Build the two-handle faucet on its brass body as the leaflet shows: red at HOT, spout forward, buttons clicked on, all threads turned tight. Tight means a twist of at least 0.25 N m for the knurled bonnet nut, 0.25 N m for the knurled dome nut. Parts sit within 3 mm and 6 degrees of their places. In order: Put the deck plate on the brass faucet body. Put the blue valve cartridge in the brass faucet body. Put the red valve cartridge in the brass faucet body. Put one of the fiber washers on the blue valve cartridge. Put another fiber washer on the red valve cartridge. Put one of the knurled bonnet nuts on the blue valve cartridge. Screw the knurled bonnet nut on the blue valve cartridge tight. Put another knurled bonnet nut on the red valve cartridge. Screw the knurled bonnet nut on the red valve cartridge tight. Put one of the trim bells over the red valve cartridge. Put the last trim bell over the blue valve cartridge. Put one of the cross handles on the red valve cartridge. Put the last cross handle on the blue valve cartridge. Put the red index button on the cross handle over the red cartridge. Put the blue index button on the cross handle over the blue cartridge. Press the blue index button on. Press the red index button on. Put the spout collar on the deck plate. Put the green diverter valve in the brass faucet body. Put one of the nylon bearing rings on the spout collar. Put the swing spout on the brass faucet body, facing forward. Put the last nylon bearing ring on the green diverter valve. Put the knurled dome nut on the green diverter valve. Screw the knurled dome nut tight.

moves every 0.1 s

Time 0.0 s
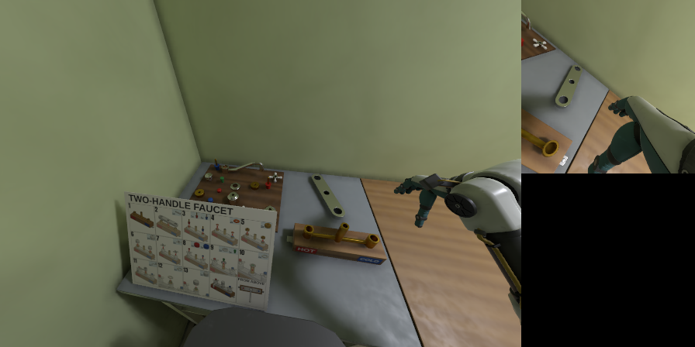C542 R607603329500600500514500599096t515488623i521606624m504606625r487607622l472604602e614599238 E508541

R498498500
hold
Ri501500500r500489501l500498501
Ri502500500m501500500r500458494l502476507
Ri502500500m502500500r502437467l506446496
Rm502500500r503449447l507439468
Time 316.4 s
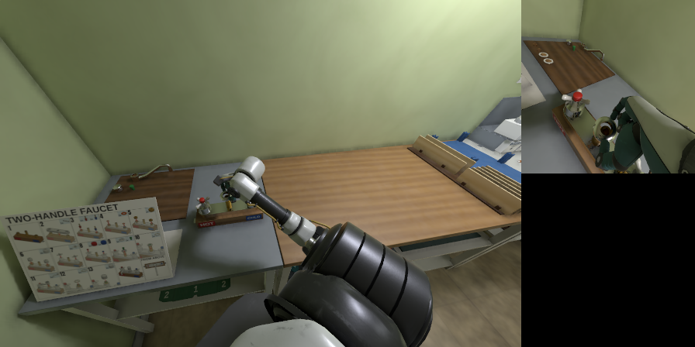C542 R465638367482597487443500582025t517520606i516575608m506545565r490542558l478541552e545625306 E452542

hold
hold
R501501500
R503504501
R503504501
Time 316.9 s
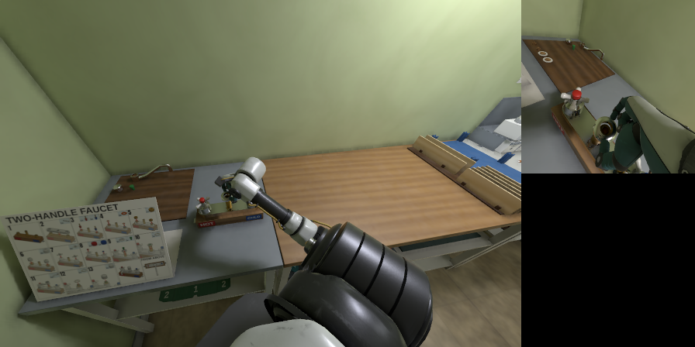C542 R466639367482597487443500582025t517520606i516575608m506545565r490542558l478541552e546624306 E452542

R502502500
R500500500
R498499500
R497499499
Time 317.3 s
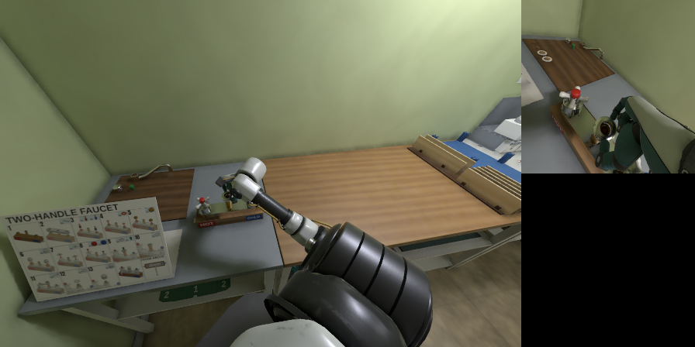C542 R466640368482597487443500582025t517520606i516575608m506545565r490542558l478541552e547624306 E452542

R498500498
R499499497
R500499497
R501499498
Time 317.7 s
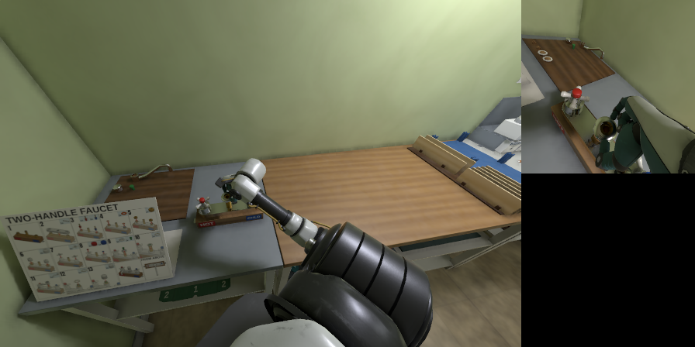C542 R466640367482597487443500582025t517520606i516575608m506545565r490542558l478541552e546625306 E452542

R501499499
R500499500
hold
R499500500
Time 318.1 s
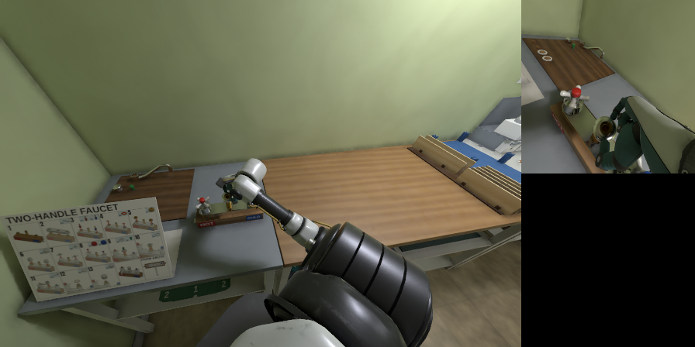C542 R467641367482597487443500582025t517520606i516575608m506545565r490542558l478541552e547624306 E452542

R498501499
hold
hold
hold
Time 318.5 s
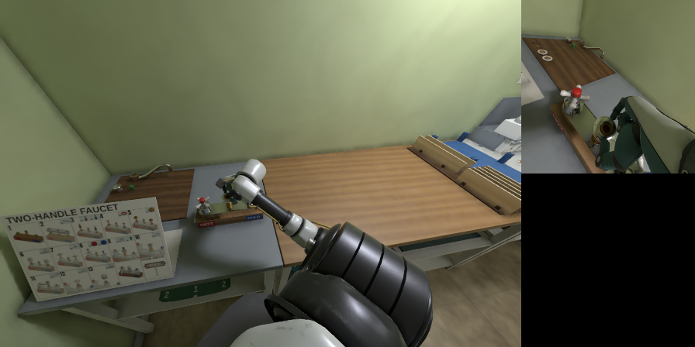C542 R466641367482597487443500582025t517520606i516575608m506545565r490542558l478541552e546625306 E452542

R500505499
R500512499
R499514499
R499512499
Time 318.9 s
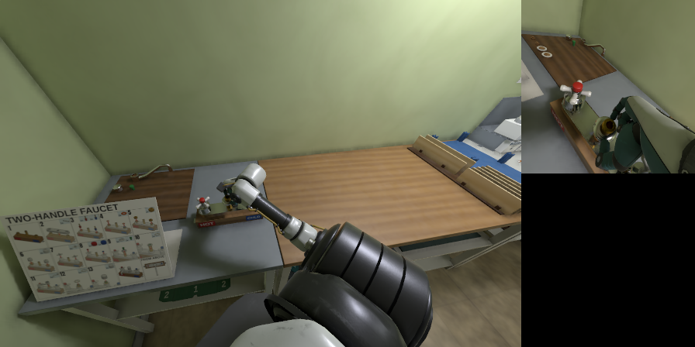C542 R466646367482597487443500582025t517520606i516575608m506545565r490542558l478541552e546626303 E452542

R499507499
Rt499503499r500501499
R500499499
hold
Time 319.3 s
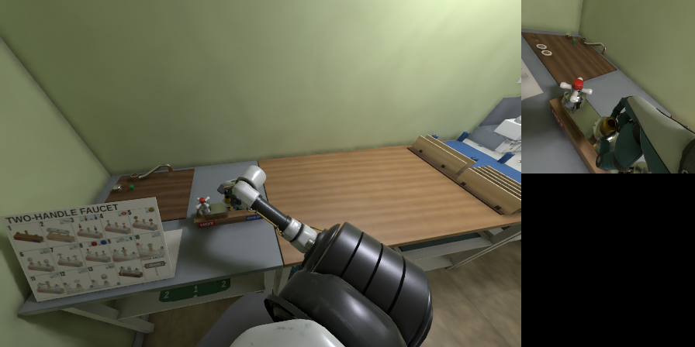C542 R467648368482597487443500582025t516520606i516575608m506545565r490542557l478541552e546627302 E452542

hold
R500504499
R500510498
R500512498
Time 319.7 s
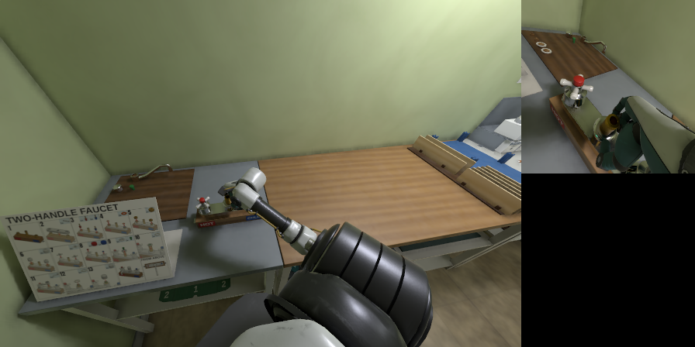C542 R467651367482597487443500582024t516520606i516575608m506545565r490542557l478541552e546627301 E452542

R499511498
R499508498t500503499
R500506499
R500503499t500501500i500499500
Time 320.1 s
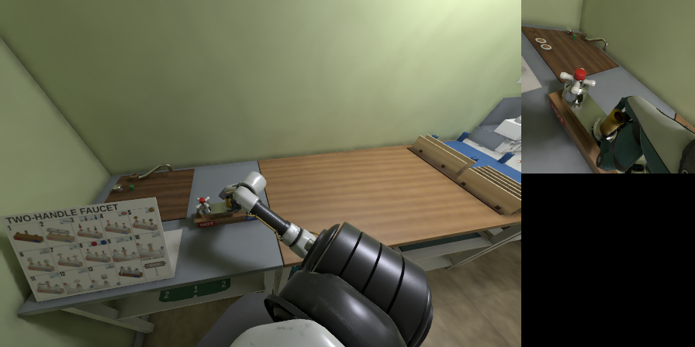C542 R467655367482597487443500582024t515520606i516575608m506545565r490542557l478541552e545628299 E452542

Rt500499500i500501500
Rt499497501i500503500
Rt499494504i499505503
Ri499505504m500499504r500499504l500500502
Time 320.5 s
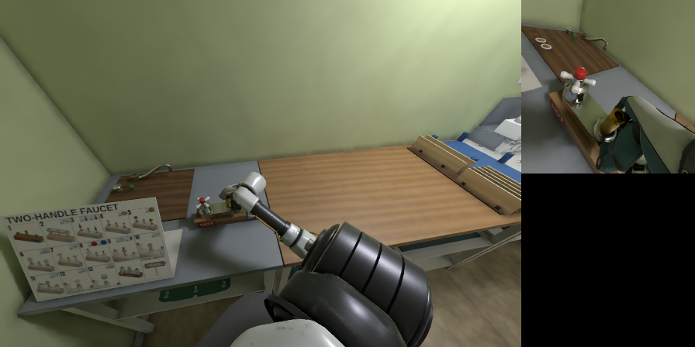C542 R467655367482597487443500582031t515516609i516579610m506545565r490542557l478541552e545628299 E452542

Rt500496503i499503503m500500506l501497503
Rm500500506r500499503l501498504
Rt500498500m500500505r500500502l500500502
Rt500499500m500499504r500500502l500500502
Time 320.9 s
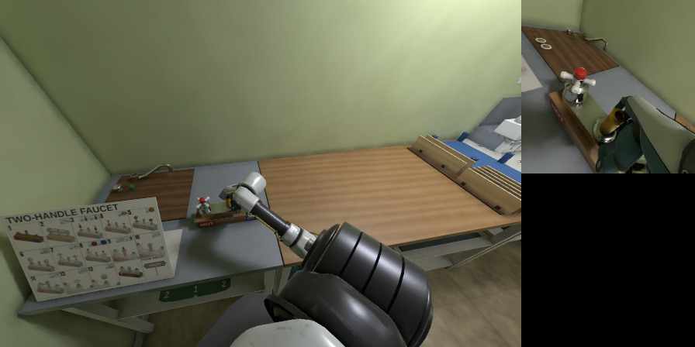C542 R467655367482597487443500582034t515513610i515581612m506544571r490541561l479539556e545628299 E452542

Rl500500502
Rr500500502
Rr500500502l500500502
R499497499
R499489499r500500502
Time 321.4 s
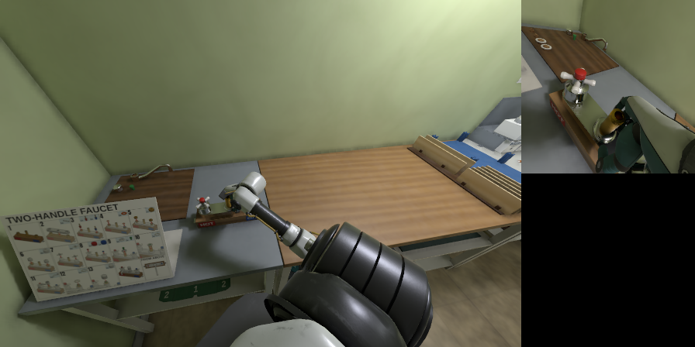C542 R467655367482597487443500582034t515513610i515581612m506543574r490541564l478539558e545628299 E452542

R499480499r500499501l501500501
R499472499r500499501
R499468499
R500466499
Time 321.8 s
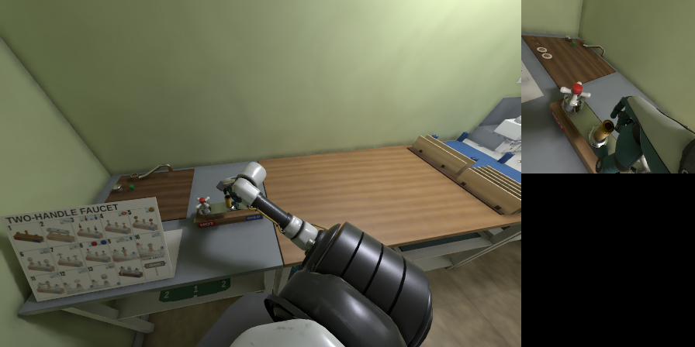C542 R467642367482597487443500582034t515513610i515581612m506543574r490540566l479539559e546626304 E452542

R500467499
R499472499
R499479499
R499488499
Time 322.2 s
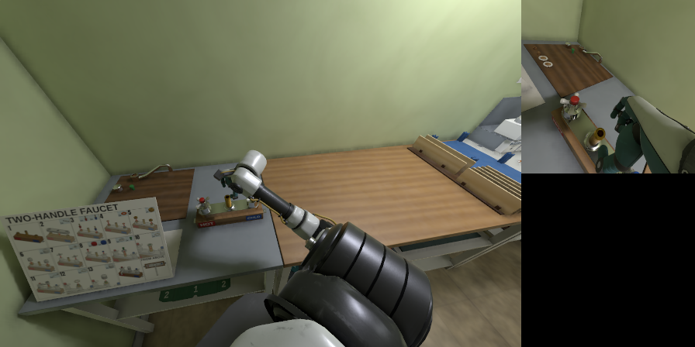C542 R467632367482597487443500582034t515513610i515581612m506543574r490540566l479539559e548621310 E452542

R499495499
hold
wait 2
Rt501498503i500503504
Rt503492510i499510511
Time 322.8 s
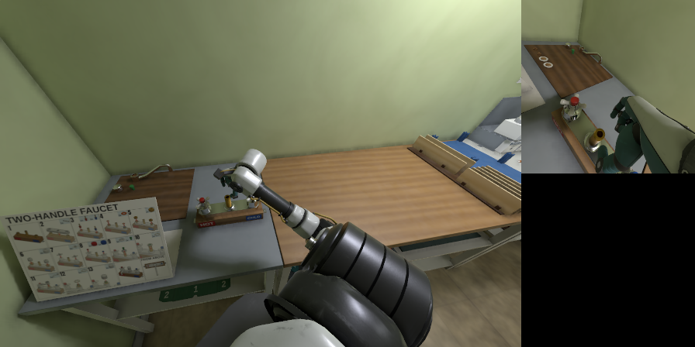C542 R467632367482597487443500582037t515512612i515584614m506543574r490540566l479539559e548621311 E452542

Rt500484513i500519512
Rt500479509i501517508
R499499499t501484503i501509502
Rt500492500i501505499
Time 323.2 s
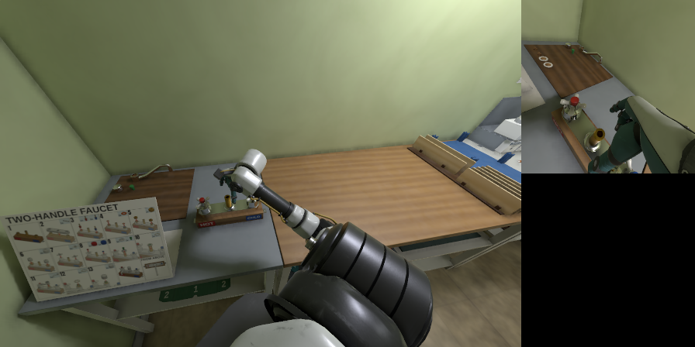C542 R467632367482597487443500582068t517490624i515603625m506543574r490540566l479539559e548621311 E452542

Rt499497499
hold
Ri500501500
hold
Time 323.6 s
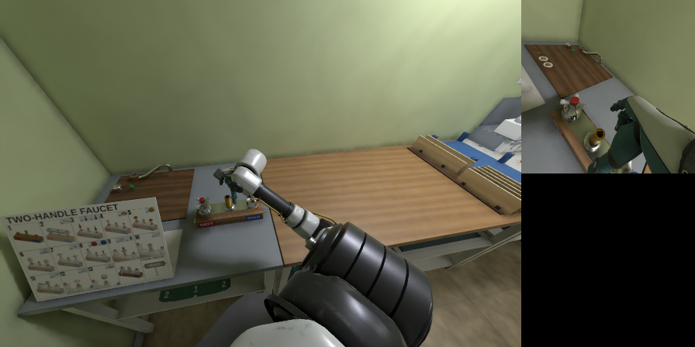C542 R467632367482597487443500582071t516488623i515606623m506543574r490540566l479539559e548621311 E452542

hold
hold
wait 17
R504494505500501499500
R510490512501502499500t500510502i500494502
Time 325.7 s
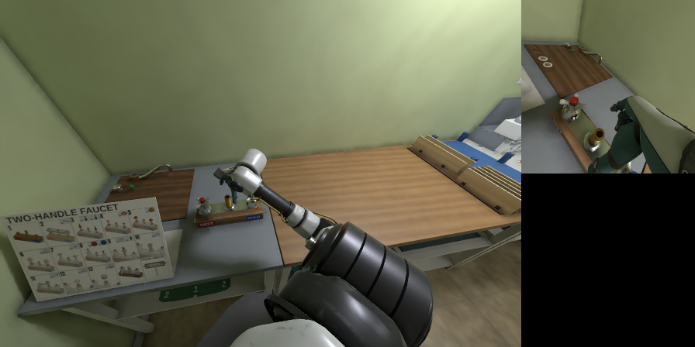C542 R468631368482598487444500583071t515488623i515606624m506543574r490540566l479539559e549620312 E452542

R519492523502504498500t500518502i500488502
R527497532502506496500i500488501
R532502538503506496500t500512500i500489500
R534505541503507495500t500511500i500490500
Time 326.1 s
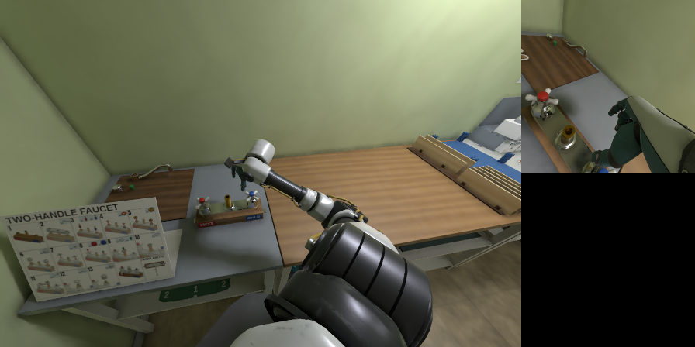C542 R479630382486599492450500587047t516506625i515592625m506543574r490540566l479539559e561607320 E452542

R533508540503507495500t500514500i500488500
R532511539503506495500t500513500i500489500
R529514536503506496500t500510500i500489500
R525515531502506496500t500507500i500488500
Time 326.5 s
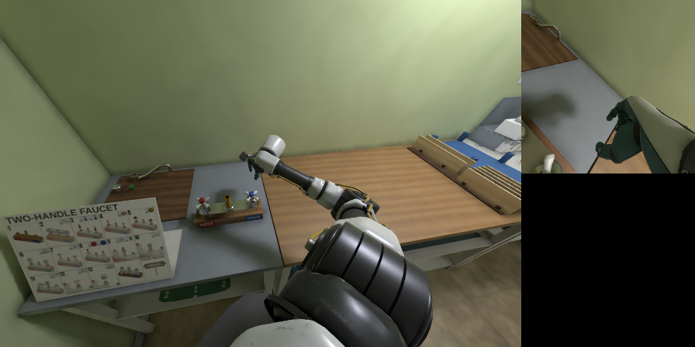C542 R493635399492600496458500591025t515521625i515578626m506543574r490540566l479539559e564601323 E452542

R516515519t500506499i500491499m500500499
R507514508501501499500t500502500i500496500m500500501
R501507501t501509498i501489498m500500499r500500499l500500499
R499501498501501499500t501519494i502480494m500500497r500500497l500500497
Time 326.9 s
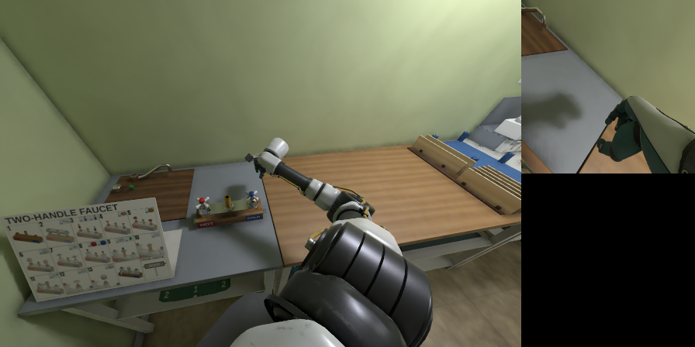C542 R498641405494600497461500592014t516526624i516568625m506543574r490540566l479539559e562603322 E452542

R499498498t499498500i499501500m500500501r500500501l500500501
Rm500500502l500500501
hold
Rt500495501
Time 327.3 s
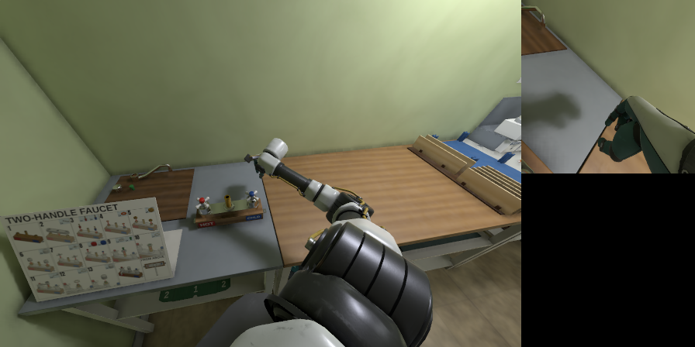C542 R498641405495600498462500592015t515526624i515568625m506543574r490540566l479539559e562604322 E452542

R500498499
hold
R500498499
hold
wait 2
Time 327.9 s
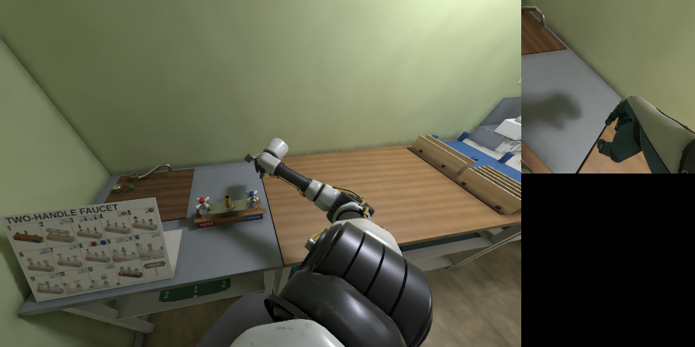C542 R498641405495600498462500592017t515524624i515569625m506543574r490540566l479539559e562604322 E452542

B502500504
B507501515
B514501531
B520502547
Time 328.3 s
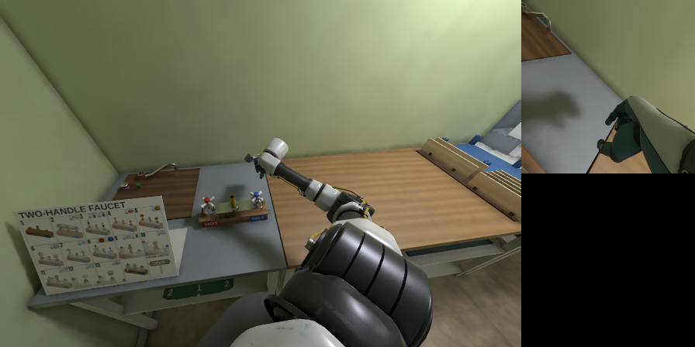C542 R498641406494600498462500592017t515524624i515569625m506543574r490540566l479539559e560604323 E452542

B525503558
B529503564
B530503567
B529504566
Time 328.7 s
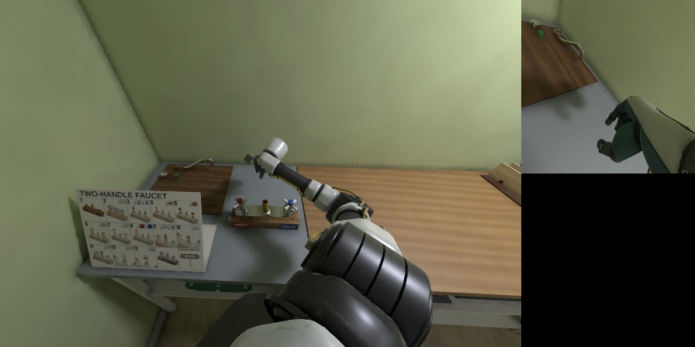C542 R498641405495600498462500592017t515524624i515569625m506543574r490540566l479539559e561604321 E452542

B526504560
B522503551
B515502536
B509501520
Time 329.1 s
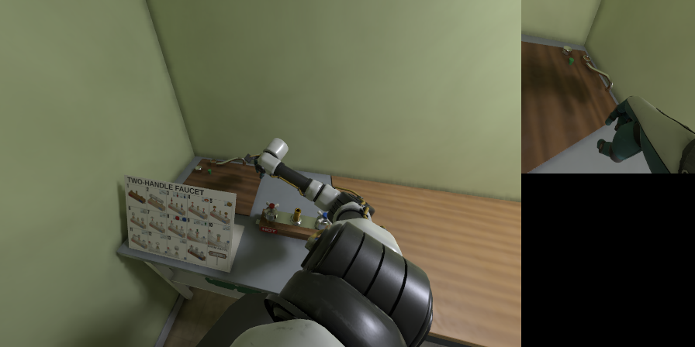C542 R499641404495600498462500592017t515524624i515569625m506543574r490540566l479539559e564603321 E452542

B504499510
B505497514
B512495528
B520494544
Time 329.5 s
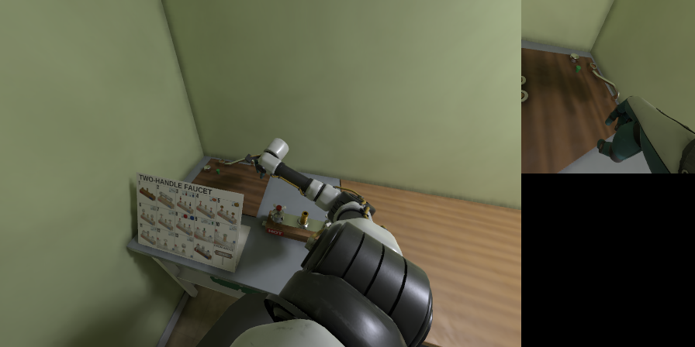C542 R498641406494600498462499592017t515524624i515569625m506543574r490540566l479539559e560604324 E452542

B525493556
B528491565
B530491569
B529491567
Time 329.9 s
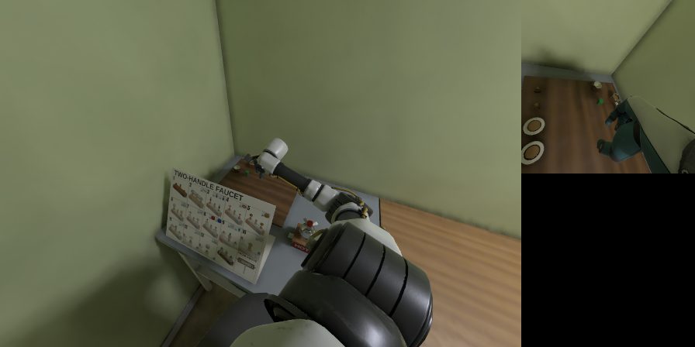C542 R498642405495600498462500593017t515524624i515569625m506543574r490540566l479539559e561604321 E452542

B526492560
B522494551
B517495539
B509497522
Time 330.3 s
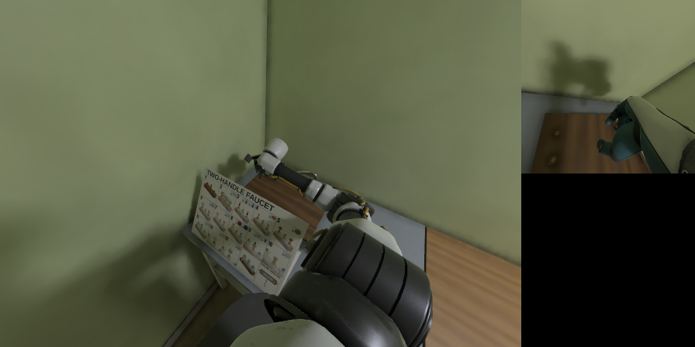C543 R498642404495600498462500592017t515524624i515569625m506543574r490540566l479539559e563604321 E452542

hold
hold
hold
hold
